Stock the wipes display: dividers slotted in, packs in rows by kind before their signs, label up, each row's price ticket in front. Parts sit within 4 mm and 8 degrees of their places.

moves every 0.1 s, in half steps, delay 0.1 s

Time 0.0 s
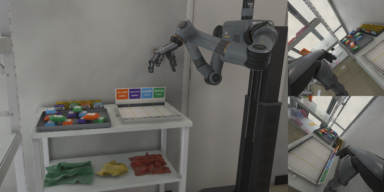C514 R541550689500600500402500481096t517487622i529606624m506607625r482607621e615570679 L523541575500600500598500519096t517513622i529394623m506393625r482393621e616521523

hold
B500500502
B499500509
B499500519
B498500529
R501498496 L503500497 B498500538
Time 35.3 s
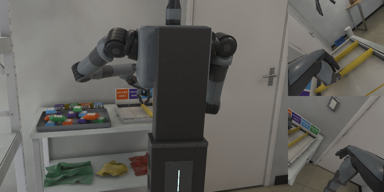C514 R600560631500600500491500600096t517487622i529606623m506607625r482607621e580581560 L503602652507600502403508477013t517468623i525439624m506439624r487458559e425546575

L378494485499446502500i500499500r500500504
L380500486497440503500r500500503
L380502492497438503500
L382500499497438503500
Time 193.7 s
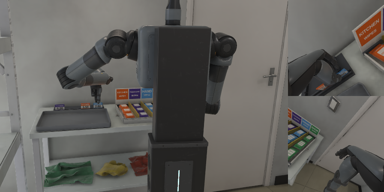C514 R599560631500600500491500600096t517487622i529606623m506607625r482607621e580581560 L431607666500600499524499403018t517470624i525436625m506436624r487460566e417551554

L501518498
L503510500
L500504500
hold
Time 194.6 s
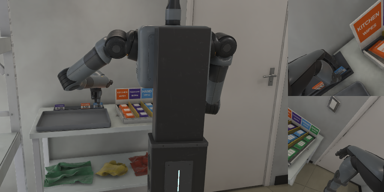C514 R599560631500600500491500600096t517487622i529606623m506607625r482607621e580581560 L431611666500600499524499403010t517466623i525441624m506439624r487460566e417552554

Li500505500m500505500
Lt500497500m500505500
Lt500496500i500504500m500506500
Lt500495500m500505500
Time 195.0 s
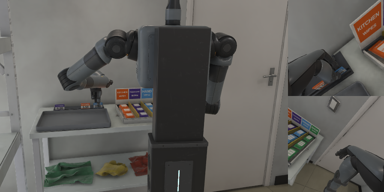C514 R599560631500600500491500600096t517487622i529606623m506607625r482607621e580581560 L431611666500600499524499403002t517463624i524445625m506444625r487460566e417552554

Lt500498499i500501499m500501499
Lt501494498i500503499m500502498r500500498
Lt501493497r500500497
L500490500t501493498i500504499m500503499
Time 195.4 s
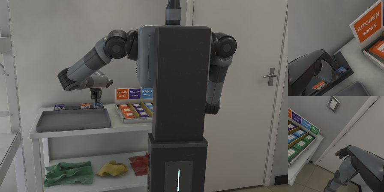C514 R599560631500600500491500600096t517487622i529606623m506607625r482607621e580581560 L431611666500600499524499403001t517462624i524445625m506445624r487460565e417552554

L500472500i500505499r500500497e489484501
L511450496r500500497
L529434485
L552438473500502500500r500500497
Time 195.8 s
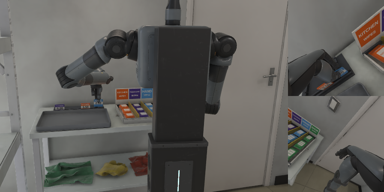C514 R599560631500600500491500600096t517487622i529606623m506607625r482607621e580581560 L434601664500600500524500403000t517462624i524446625m506445625r487460561e415548553

L576458460
L593478453500502500500
L598492450500504500500r500499499
L599498453e512518495
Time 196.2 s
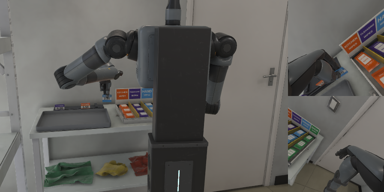C514 R599560631500600500491500600096t517487622i529606623m506607625r482607621e580581560 L449595656500600500522500403000t517462624i524446625m506445625r487460559e414549550

L598502450498502499500
L598500450498504499500r500499499
L598502450
L598500450500504500500
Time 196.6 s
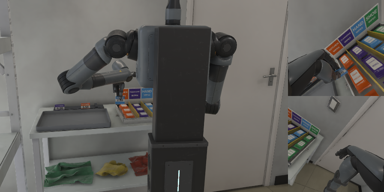C514 R599560631500600500491500600096t517487622i529606623m506607625r482607621e580581559 L470595645500600500520500402000t517462624i524446625m506445625r487458558e418554549

L598500450
L599500453500504500500e536530520
L599500453e540530524
L597500452498504499500e547532522
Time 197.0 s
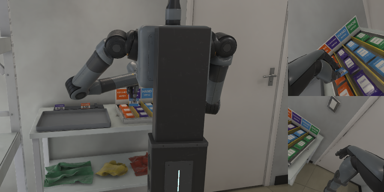C514 R599560631500600500491500600096t517487622i529606623m506607625r482607621e580581560 L494595633500600501518501402000t517462624i524446625m506445625r487458558e428563553

L598500450e553532522
L598500450
L598502450500502500500
L589510455500504500500
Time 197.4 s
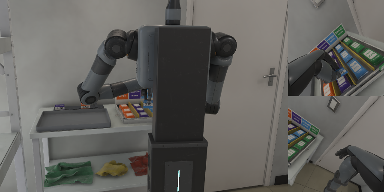C514 R599560631500600500491500600096t517487622i529606623m506607625r482607621e580581560 L513595624500600500516500401000t517462624i524446625m506445625r487458558e437568557

L575522462
L552530473
L526532485e514506502
L508524494
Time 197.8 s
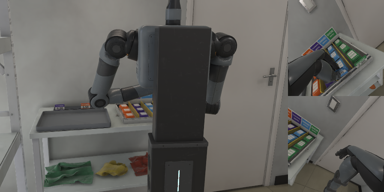C514 R600560631500600500491500600096t517487622i529606623m506607625r482607621e580581560 L527600616500600500515500401000t517462624i524446625m506445625r487458558e448573559

hold
L500502500
hold
hold
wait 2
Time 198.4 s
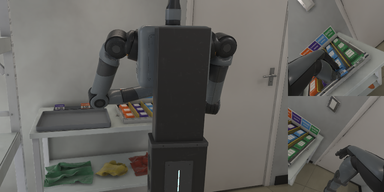C514 R599560631500600500491500600096t517487622i529606623m506607625r482607621e580581560 L527602616500600500515500401000t517462624i524446625m506445625r487458558e448574559

L500502500499498502500
L503504503499494504500
L505504504499490507500
L506504505499488507500
L505504504499488507500
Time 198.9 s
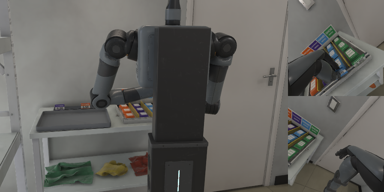C514 R599560631500600500491500600096t517487622i529606623m506607625r482607621e580581560 L528603617497600499520500402000t517462624i524446625m506445625r487458558e453574560

L503504503500490506500
L502504501
L502508501499498502500
L500510500
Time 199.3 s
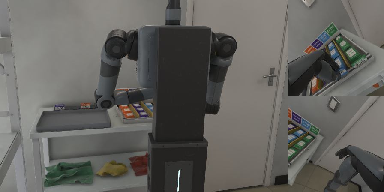C514 R599560631500600500491500600096t517487622i529606623m506607625r482607621e580581560 L528604617493600499526501403000t517462624i524446625m506445625r487458558e456575561

L500508503500500500500
L499508502
L499510502501500498500
L497512500501500496500
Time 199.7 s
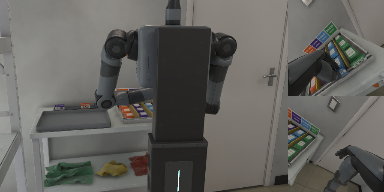C514 R599560631500600500491500600096t517487622i529606623m506607625r482607621e580581560 L529605618493600499526500403000t517462624i524446625m506445625r487458558e455575561

L496512499501500493500
L497510497501500493500
L494510498502500491500
L494512498503500490500
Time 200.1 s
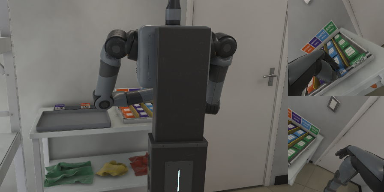C514 R599560631500600500491500600096t517487622i529606623m506607625r482607621e580581560 L528608617498600499526500403000t517462624i524446625m506445625r487458558e452575557

L496510499
L500506500
L500504500
hold
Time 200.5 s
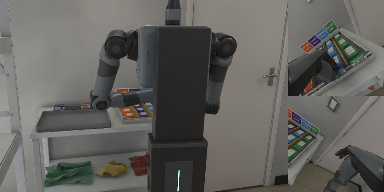C514 R599560631500600500491500600096t517487622i529606623m506607625r482607621e580581560 L527610617502600501526500403000t517462624i524446625m506445625r487458558e451575556

hold
hold
hold
L500500500t500495499i500503499m500502499
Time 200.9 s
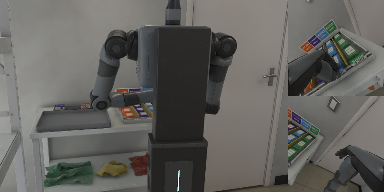C514 R599560631500600500491500600096t517487622i529606623m506607625r482607621e580581560 L527610617502600501526500403000t517462624i524446625m506445625r487458558e451575556

Lt500499500i500501500m500501500
L500498500t500501500i500499500m500499500
L500494500t500501500i500498500m500498500
L500482500t500502500i500498500m500498500
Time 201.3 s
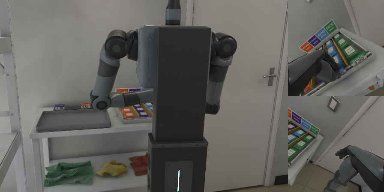C514 R599560631500600500491500600096t517487622i529606623m506607625r482607621e580581560 L527609617502600501526500403003t516464624i524445625m506444625r487458558e451575556

L496470502t500502500i500497500m500497500e495494509
L471466506t500506500i501492500m500494500r500501502e476488503
L441470513m500493500r500501505e453484491
L415480519r500501505e435478478
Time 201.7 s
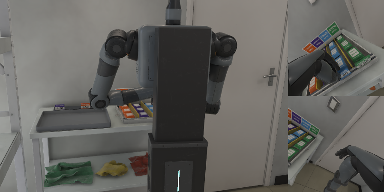C514 R600560631500600500491500600096t517487622i529606623m506607625r482607621e580581560 L523604618502600501526500403011t516468624i525440625m506440625r487459559e449574557

L401492520r500501506e424470469
L397498522e422464465
L395500523r500500503e426460463
L395500523e430456461
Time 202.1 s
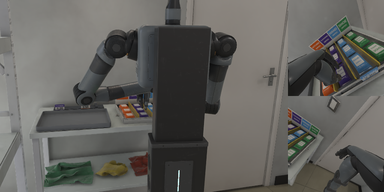C514 R599560631500600500491500600096t517487622i529606623m506607625r482607621e580581559 L499602624502600501526500403018t516470624i525437625m506436625r487460566e430566549

L397500522500502500500r500500501e436452461
L397500522e442450463
L397500522e448446466
L397500522e454444468
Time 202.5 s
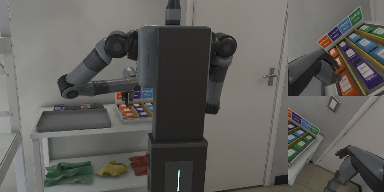C514 R599560631500600500491500600096t517487622i529606623m506607625r482607621e580581560 L480602628502600500525500403018t516470624i525436625m506436625r487460567e419558543

L395500523499500502500e460444470
L395502523e464446474
L395500523e469446478
L397500522e473448479
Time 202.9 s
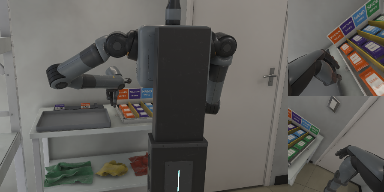C514 R599560631500600500491500600096t517487622i529606623m506607625r482607621e580581560 L454602634502600500524499403018t516470624i525436625m506436625r487460567e408543535

L397500522502500501500e479452485
L397500522e482456490
L397500522e485458495
L397500522499502502500
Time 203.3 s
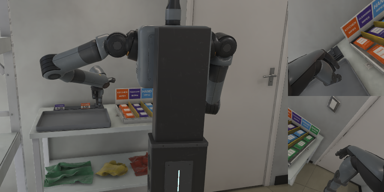C514 R599560631500600500491500600096t517487622i529606623m506607625r482607621e580581560 L435602638501600500524500403018t516470624i525436625m506436625r487460567e405535533

L395500523
L395500523
L398500523
L397500522
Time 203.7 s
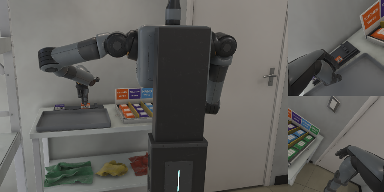C514 R599560631500600500491500600096t517487622i529606623m506607625r482607621e580581560 L410603644501600499523499403018t516470624i525436625m506436625r487460567e403527535

L397500522
L397500522
L398500523
L409500519
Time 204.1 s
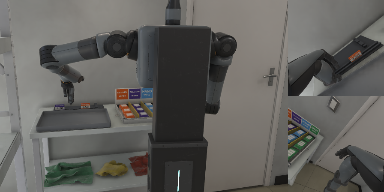C514 R599560631500600500491500600096t517487622i529606623m506607625r482607621e580581560 L387603649501600499523499403018t516470624i525436625m506436625r487460567e403526541

L425498517
L446500511
L465500507
hold
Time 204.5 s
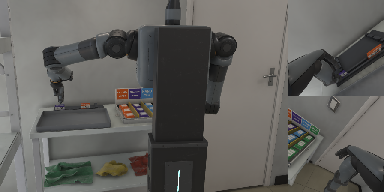C514 R599560631500600500491500600096t517487622i529606623m506607625r482607621e580581560 L375603652501600499523499403018t516470624i525436625m506436625r487460567e404527546

L496498502
hold
hold
hold
L500512497502500501500
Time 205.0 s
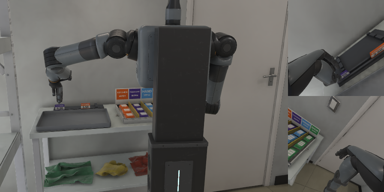C514 R599560631500600500491500600096t517487622i529606623m506607625r482607621e580581560 L374603652501600500523499403018t516470624i525436625m506436625r487460567e404528547

L500524497
L500528500
L499524502
L500522500
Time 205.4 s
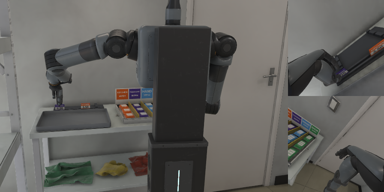C514 R599560631500600500491500600096t517487622i529606623m506607625r482607621e580581560 L374607652500600500523500403018t516470624i525436625m506436625r487460567e405530547

L501518498
L500510500
hold
L500500500
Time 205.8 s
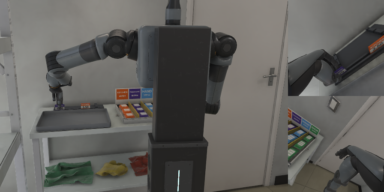C514 R599560631500600500491500600096t517487622i529606623m506607625r482607621e580581560 L374611652500600500523500403018t516470624i525436625m506436625r487460567e406532548

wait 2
L503498500t501496500i500505500m500504500
Lt501493500i499507500m500506500
L503500500i499507499
Lt500494499i499508499m500506499
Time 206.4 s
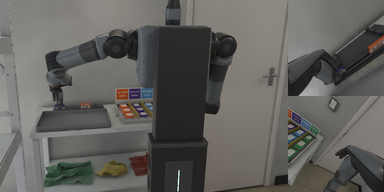C514 R599560631500600500491500600096t517487622i529606623m506607625r482607621e580581560 L374611652500600500523500403007t517465624i524442625m506441625r487460567e406532548

Lt500494499i499506499m500506499
Lm500506500
Lt500499500i500501500m500501500
L500496500t500495498i500503499m500501499r500500499
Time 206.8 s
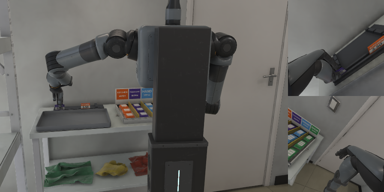C514 R599560631500600500491500600096t517487622i529606623m506607625r482607621e580581560 L374611652500600500523500403001t517463624i524446625m506446625r487460567e406532548

L500482500t501492497i500504498m500501498r500500497
L503464500
L518444494i500505499m500503499r500500497e484458478
L537432487r500500497
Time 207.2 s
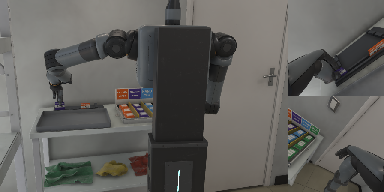C514 R599560631500600500491500600096t517487622i529606623m506607625r482607621e580581560 L376604652500600500523500403000t517462623i524446625m506445624r487460564e404527545

L565446480m500504499r500500497
L589468474500502500500r500500497
L601488471
L603496470498502499500
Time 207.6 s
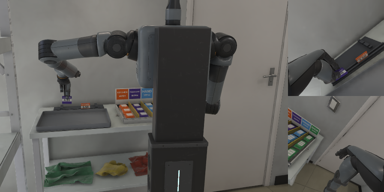C514 R599560631500600500491500600096t517487622i529606623m506607625r482607621e580581560 L390595647499600501523501403000t517463623i524446625m506446625r487460560e402520538

L603500470498502499500t501493498r500499498
L603500470498504499500
L603502470
L603502470500502500500
